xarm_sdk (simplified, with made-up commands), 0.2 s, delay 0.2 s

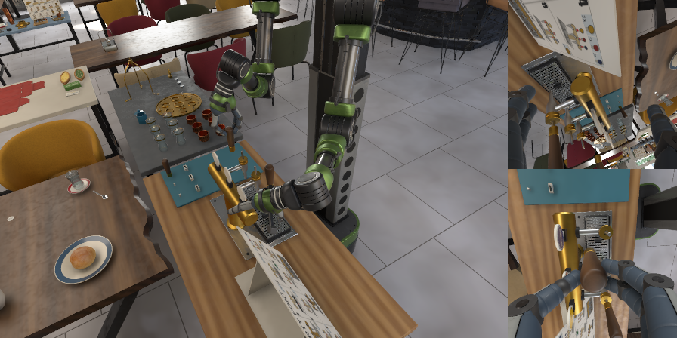R 471 45 375, -7 -1 -100, -100 6 7, 21, tips 0 -20 144, 12 19 146, -12 18 146. L 584 360 293, 7 -54 -84, 83 -44 35, 126, tips 0 75 146, 12 -74 147, -12 -74 147. Base. Camera 893 893 1003, -39 -65 -66, -82 57 -8
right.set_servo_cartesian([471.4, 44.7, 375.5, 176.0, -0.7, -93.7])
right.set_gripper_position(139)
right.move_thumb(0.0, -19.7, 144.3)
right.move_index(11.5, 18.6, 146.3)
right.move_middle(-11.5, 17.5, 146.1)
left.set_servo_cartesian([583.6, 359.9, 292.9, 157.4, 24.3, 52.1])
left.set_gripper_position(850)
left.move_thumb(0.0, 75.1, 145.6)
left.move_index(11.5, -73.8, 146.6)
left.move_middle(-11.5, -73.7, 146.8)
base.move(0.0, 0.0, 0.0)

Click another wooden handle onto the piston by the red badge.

right.set_servo_cartesian([435.6, 128.3, 344.0, 175.8, -0.3, -87.6])
right.set_gripper_position(42)
right.move_thumb(0.0, 1.9, 135.4)
right.move_index(11.5, -0.2, 139.3)
right.move_middle(-11.5, -0.2, 139.2)
left.set_servo_cartesian([583.6, 359.9, 292.8, 157.4, 24.3, 52.1])
left.move_thumb(0.0, 75.3, 145.1)
left.move_index(11.5, -73.8, 146.5)
left.move_middle(-11.5, -74.5, 146.8)
